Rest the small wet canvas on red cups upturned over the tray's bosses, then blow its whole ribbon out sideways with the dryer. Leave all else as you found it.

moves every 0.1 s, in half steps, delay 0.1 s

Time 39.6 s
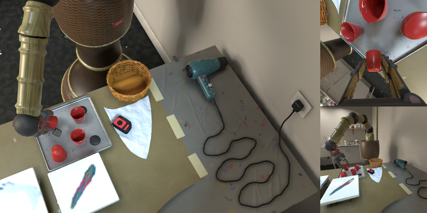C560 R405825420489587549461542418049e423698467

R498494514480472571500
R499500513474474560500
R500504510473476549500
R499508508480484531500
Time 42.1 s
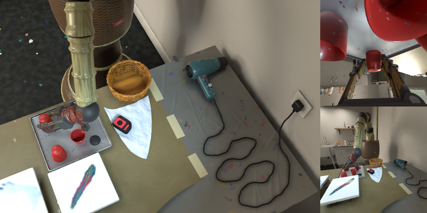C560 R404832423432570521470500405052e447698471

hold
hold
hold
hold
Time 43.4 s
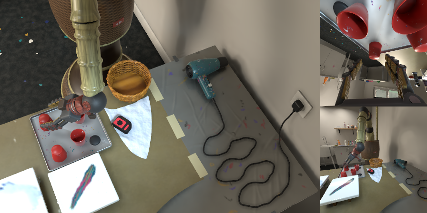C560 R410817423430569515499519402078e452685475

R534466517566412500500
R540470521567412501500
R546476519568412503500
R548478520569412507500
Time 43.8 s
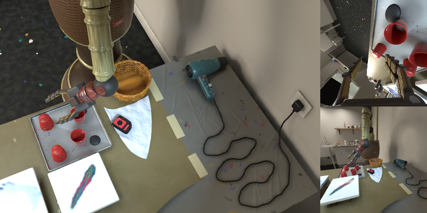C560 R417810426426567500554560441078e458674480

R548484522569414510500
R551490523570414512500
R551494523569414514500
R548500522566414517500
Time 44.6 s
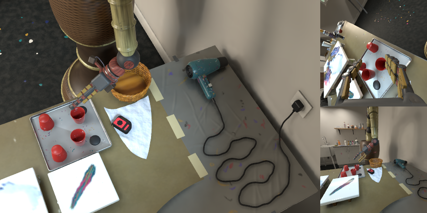C560 R436808433430567474526557578078e472664488

R520524510557416525500
R513526511548430522500
R506520508533452516500
R501510504519472509500
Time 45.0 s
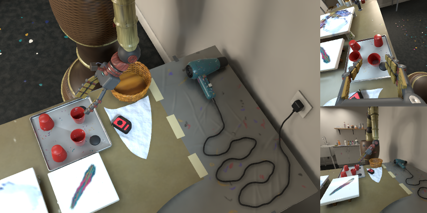C560 R442814436439570463457510590078e474665487

hold
hold
R501496504500502500500
hold
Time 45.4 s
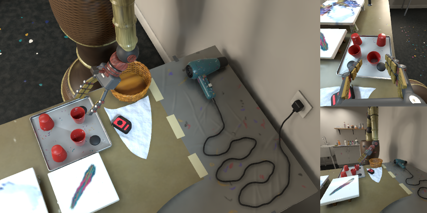C560 R442816436441571462446500584078e474666487

R501496502500500500500
hold
R497502500
R493512497
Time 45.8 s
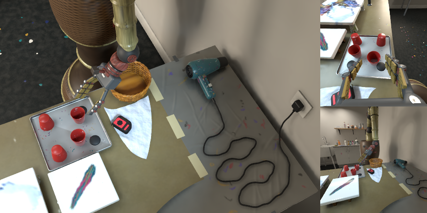C560 R442816436440571462446500584078e474666487

R489526495
R483540490
R479544488
R479540488
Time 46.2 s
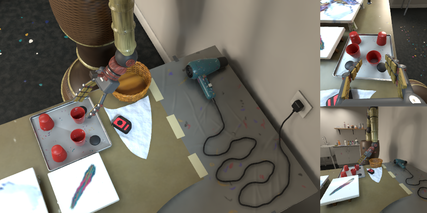C560 R440822434440571462446500584078e473671484

R483530490
R487518495
R492508499
hold
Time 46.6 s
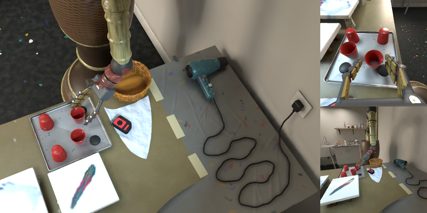C560 R436830432440571462447500584078e471679480

hold
hold
R500496503500500500471
hold
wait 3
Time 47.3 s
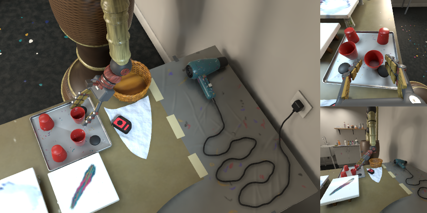C560 R436830431440571462446500584078e470679480

hold
hold
hold
hold
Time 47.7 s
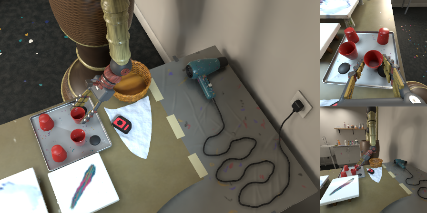C560 R436830431440571462446500584055e470679480

hold
R501492502
R501484502501502502500
R500472500509510506500
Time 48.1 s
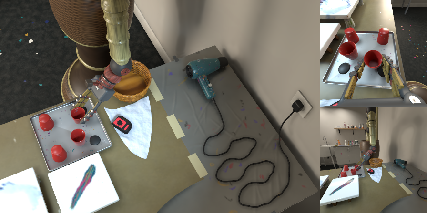C560 R436830431440571462446500584053e470679480

R498464497521520509500
R495464493534528510500
R493470490543534506500
R487476489549538497500
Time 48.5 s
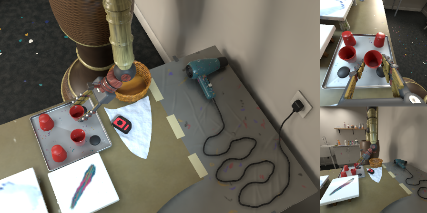C560 R435824430433571481458484589053e472675477

R483482490553538484500
R479486491552536470500
R475490493546534455500
R474496494537530442500
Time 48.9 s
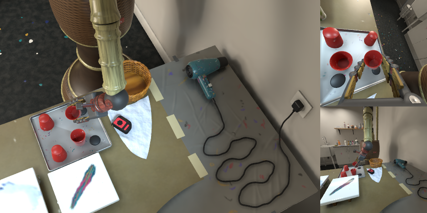C560 R432820428441576527479453586053e462680467

R472502495527526431500
R470508497514524424500
R471512501498520418500
R474516501482518417500
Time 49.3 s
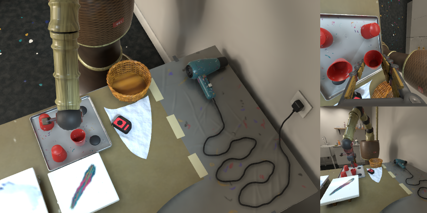C560 R427821426489585552470447580053e437686463

R479524505467516420500
R483528504461512432500
R488528504466510453500
R493526505477508472500
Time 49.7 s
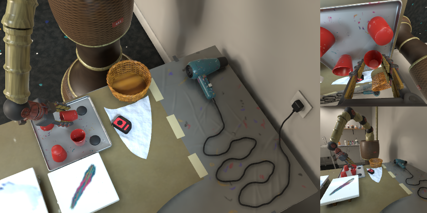C560 R423826426539585537459480589053e412687467

R498518504489504488500
R500508503
hold
hold
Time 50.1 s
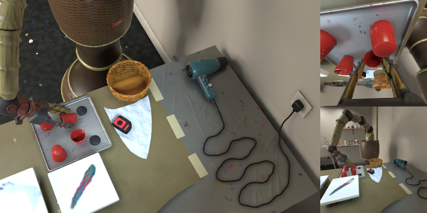C560 R422831426555580523461500592053e405690468

hold
hold
R500498503499500498518
hold
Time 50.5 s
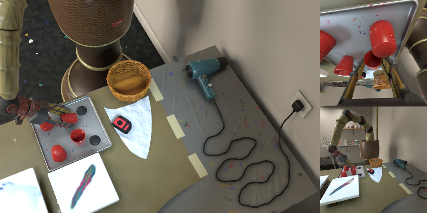C560 R422832426555580523461500592053e405690468

R501496502500500500500
hold
hold
hold
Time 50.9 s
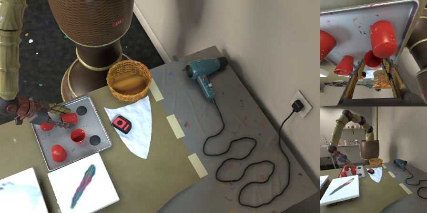C560 R422832426555580523461500592054e405691468

hold
hold
hold
R501496504497500507500
